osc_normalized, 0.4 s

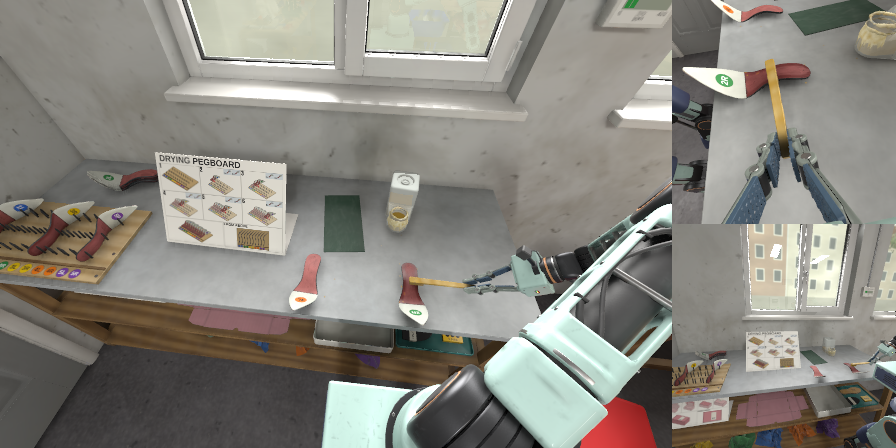R 423 -207 51, 11 68 -72, 99 -2 13, 13. Base. Head 6 49. Camera -2 145 763, 66 7 -75, 10 -99 0

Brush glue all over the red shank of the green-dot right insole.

[0.395, -0.007, -0.027, 0.016, 0.478, -0.002, 0.87, 0.000, 0.000, 0.000, 0.000, 0.000]
